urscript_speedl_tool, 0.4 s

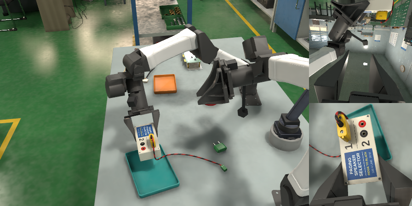R -65 616 670, 17 80 -57, -98 8 -17, 65. L 107 490 685, -98 20 3, -5 -14 -99, 48. Camera 701, -4 59 81, 100 6 0

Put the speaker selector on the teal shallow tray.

speedl(in_tool([-0.009, 0.037, 0.152, 0.00, -0.12, -0.26]), a=5) # right
rq_move(69) # right
speedl(in_tool([0.000, 0.000, 0.000, 0.00, 0.00, 0.00]), a=5) # left
rq_move(93) # left
